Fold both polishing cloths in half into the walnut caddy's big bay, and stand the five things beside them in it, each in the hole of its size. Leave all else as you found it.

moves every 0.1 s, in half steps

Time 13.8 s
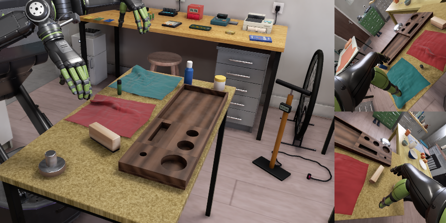C528 R437595460500600500580500441096t515488623i521606624m504606625r487607622l472604602e350577451 L466577562499600499420500560096t515512623i521394624m504394625r487393622l472396602e453563645

R497498500 L497498500
B504499505
B515496519
B529493536
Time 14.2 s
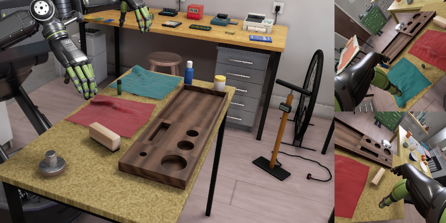C528 R443594461501600499583499444096t515488623i521606624m504606625r487607622l472604602e355577449 L467577565500600499418500557096t515512623i521394624m504394625r487393622l472396602e453563645

B541491550
B548490559
B549490561
B546490558
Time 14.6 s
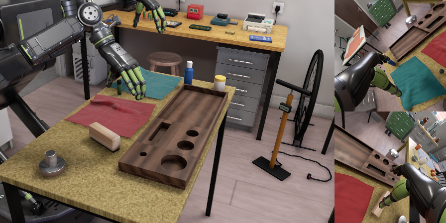C528 R477596464500600500591500459096t515488623i521606624m504606625r487607622l472604602e390577438 L483577570499600500409499541096t515512623i521394624m504394625r487393622l472396602e453563649

B538492548
B527494535
B513497517
hold
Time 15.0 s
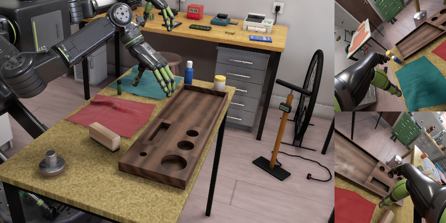C528 R493595469500600500595500467096t515488623i521606624m504606625r487607622l472604602e413576434 L490577575499600499406499533096t515512623i521394624m504394625r487393622l472396602e452563651

hold
hold
hold
hold
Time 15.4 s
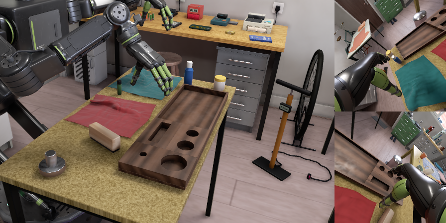C528 R492595470500600500595500467096t515488623i521606624m504606625r487607622l472604602e412577435 L488577576500600499406500533096t515512623i521394624m504394625r487393622l472396602e452563651

hold
hold
hold
hold
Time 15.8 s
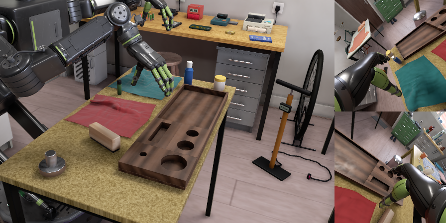C528 R492595469500600500595500467096t515488623i521606624m504606625r487607622l472604602e412577435 L489577575499600499406500533096t515512623i521394624m504394625r487393622l472396602e452563651

hold
Lm500503500
Li498500500m500520498r500513502l500503502
Li496500500m500547483r500546492l502524507
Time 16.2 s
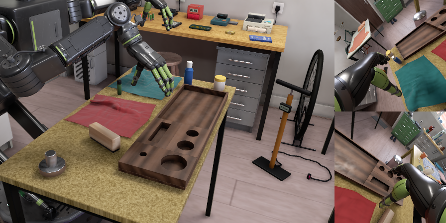C528 R492595469500600500594500467096t515488623i521606624m504606625r487607622l472604602e412577435 L489577575499600499406500533095t515512623i520394624m504409624r487403623l472398604e452563651

Li495500500m502554459r502560468l506556494
Lm502537455r503547450l507559464
Li498500500m502513469r502519456l504535454
Lr501503477l501507469
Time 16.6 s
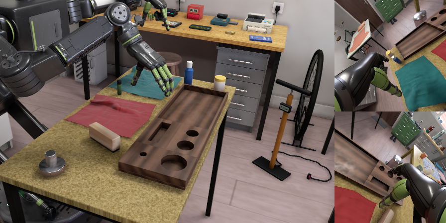C528 R492595469500600500594500467096t515488623i521606624m504606625r487607622l472604602e412577435 L489577575499600499406500533071t515512623i515395624m506456576r490460571l478462568e452563651

Ll500499487
Lr500500498
Rm500497500 Lr500500499
Ri498500500m500480498r500487501l500497502
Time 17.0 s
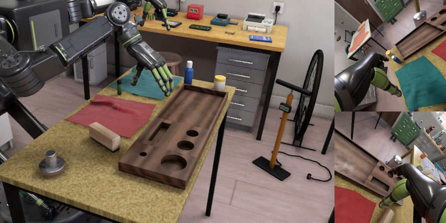C528 R492595469500600500594500467096t515488623i521606624m504604625r487606622l472604602e412577435 L489577575499600499406500533072t515512623i515394624m506456574r490460566l478461560e452563651

Ri496500500m500453483r500460494l502476507
Ri495500500m502445459r502440468l506444494
Rm503463455r503451451l507441464
Ri498500500m502487469r502478455l504465454
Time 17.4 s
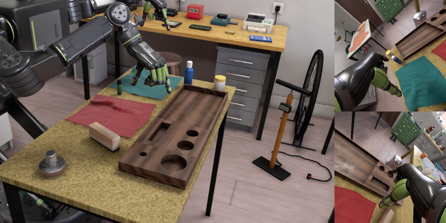C528 R492595469500600500594500467071t515488623i516604624m506544581r490541581l479540582e412577435 L489577575499600499406500533072t515512623i515394624m506456574r490460566l478461560e452563651

Rr501496477l501493469
Rl500501487
Rt500502501i500498501r500501497l501501495 Lt500498501i500502501
R492500500t500505501i500496501 L494502494t500495501i500504501
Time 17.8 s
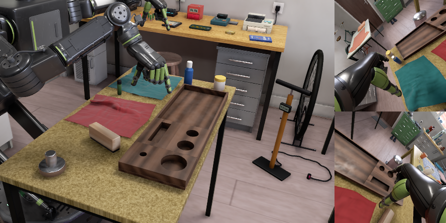C528 R492595469500600500594500467071t515488623i515605624m506544575r490540567l479539561e412577435 L489577575499600499406500533071t515512623i515395624m506456574r490460566l478461560e452563651

R483504503i500495501r500500499 L493506487497500500500t500495501i500505501
R467510507496498501500t500507501i500495500 L487514473496500501500t500493501i500505501
R452518511494498503500t500508502i500496501m500500499r500500499l500500499 L479524459493498501500t500492502i500504501m500500499r500500499l501500499
R435526514494498503500t500499500i500505498r500501500 L472536443489498503500t500501500i500495498m500501500r500500499
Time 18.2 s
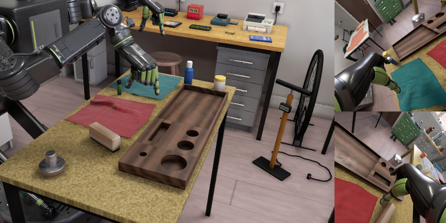C528 R484598471499600497595500468056t515497625i515593627m506544574r490540566l479539559e409578432 L486582568498600495405500533057t515503625i515407627m506456574r490460566l479461560e454564649

R418532517491498503500t500504502i499500500r500500499 L466546432487498504500t500496502i499500500
R411536518491498503500t500522503i500481502m500500498r500500498l500500498 L462550425486498506500t500478503i500519502m500500497r500499498l500499498
R412540519491496503500t501541500i502462499m500500497r500500497l500500497 L464550423484498504500t501459500i502538499m500500497r500500497l500500497
R418544519493496504500t502542496i503460495m500500497r500500497l501500497 L464552423484498504500t502458496i503540495m500500497r500500497l501500497
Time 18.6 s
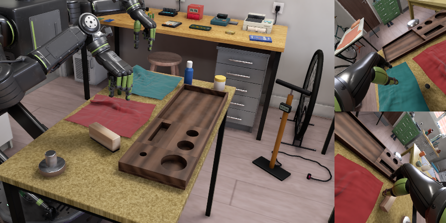C528 R465607475498599490596499471013t516526627i516565628m506544571r490540563l479539557e401582427 L478593551495599484405500531013t516474627i516435628m506457572r490460563l479461557e461568641

R429548517493498504500t499479497i499523497m500499500r500500499l501500500e475510486 L464554423484498504500t499521497i499477497m500500499r499500500l501500500e531522449
R445554512t499470498i498533499m500500503r500500502l500500502e477506489 L464554423486496503500t499531498i498468499m500500503r500500502l500500502
R459554510497500503500t499466498i498534498m500500502 L464556426486496503500t499534498i498466498m500500502
R467554507i500512498m500500502r500500502l500500502 L469558435487498504500m500500503r500500502l500500502
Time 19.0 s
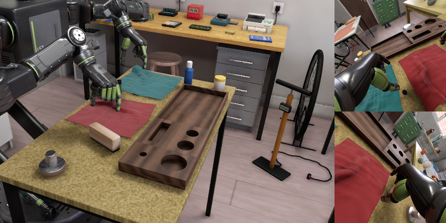C528 R454619478496599487596500471053t515501625i515594626m506544573r490540565l479539558e396585425 L470606534492596473404500529053t515500625i515406626m506457573r490460565l479461559e468575629

R477552506r500500502 L475556446489500503500r500500502
R484542504500498500500 L478556457493500501500m500500501
R489528503 L482556465496498501500
R494512503 L487554473497498500500e503532475
